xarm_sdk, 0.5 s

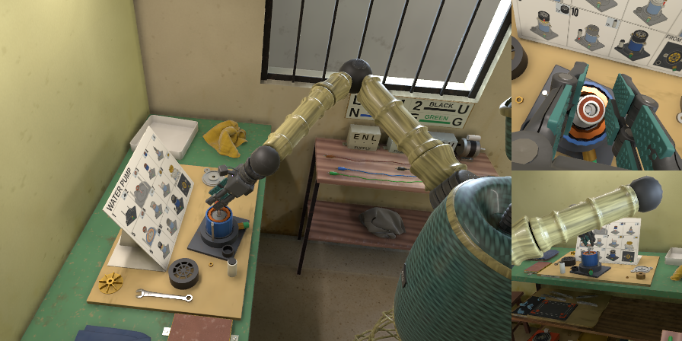R 770 -155 194, 63 6 -78, 10 -100 0, 30. Base. Camera 474 679 1065, 16 -75 -65, -97 -24 5
arm.set_servo_cartesian([769.6, -155.3, 194.1, 179.8, -39.1, 5.6])
arm.set_gripper_position(228)
base.move(0.0, 0.0, 0.0)

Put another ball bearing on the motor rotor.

arm.set_servo_cartesian([769.2, -153.3, 171.0, 179.8, -39.0, 5.7])
arm.set_gripper_position(154)
